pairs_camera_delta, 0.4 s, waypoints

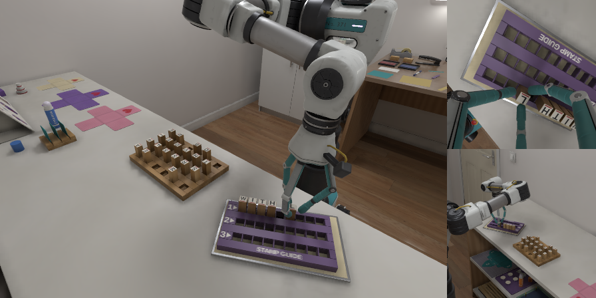R 155 129 565, -6 83 56, -97 -18 15, 24, tips 0 -16 199, 17 9 200, -17 9 200. Base. Camera 477, 0 -83 -56

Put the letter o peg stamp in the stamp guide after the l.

position x=-1 y=-10 z=-6 rotation rx=+0.0 ry=-0.2 rz=-0.2 grip=+3 thumb thumb_x=+0 thumb_y=-3 thumb_z=+1 index index_x=+2 index_y=+1 index_z=+0 middle middle_x=+0 middle_y=+1 middle_z=+0 | base forward=+0 left=+0 turn_left=+0.0
